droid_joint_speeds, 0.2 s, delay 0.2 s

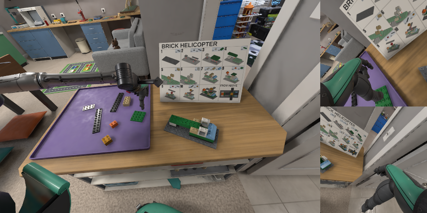R joints 76 79 -12 128 -89 107 -137, 390 -303 357, 0 1 -100, 100 -1 0, 96, tips 15 -12 123, 21 106 124, 4 106 125, -13 107 122, -28 104 102. L joints 119 70 -116 120 52 -66 73, 533 280 81, -2 5 -100, -97 -22 1, 52, tips 15 -1 124, 15 -93 125, 7 -44 74, -10 -40 66, -22 -39 59. Torso joints 167. Base. Camera 180 32 459, 63 30 -71, 36 -93 -8

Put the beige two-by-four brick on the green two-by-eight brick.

[0.00, 0.00, 0.00, 0.00, 0.00, 0.00, 0.00, 0.00, 0.000, 0.000, 0.000, 0.000, 0.000, 0.000, 0.000, 0.000, 0.000, 0.000, 0.000, 0.000, 0.000, 0.000, 0.000, 0.11, 0.27, -0.18, -0.44, 0.20, 0.39, -0.38, 0.46, 0.000, 0.000, 0.000, 0.000, 0.000, 0.000, 0.000, 0.000, 0.000, 0.000, 0.000, 0.000, 0.000, 0.000, 0.000, 0.001, 0.000, 0.000, 0.00]
